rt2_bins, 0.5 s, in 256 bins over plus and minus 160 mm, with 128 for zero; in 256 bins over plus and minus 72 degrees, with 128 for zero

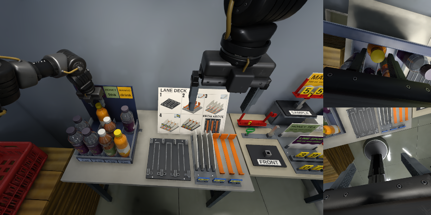R 370 -113 537, 0 0 -100, 0 -100 0, 110. L 668 377 209, 18 0 -98, 1 -100 0, 50. Camera 129 5 782, 68 3 -73, 5 -100 0

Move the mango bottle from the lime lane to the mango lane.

0 128 128 128 128 128 128 0 128 127 124 128 128 127 191
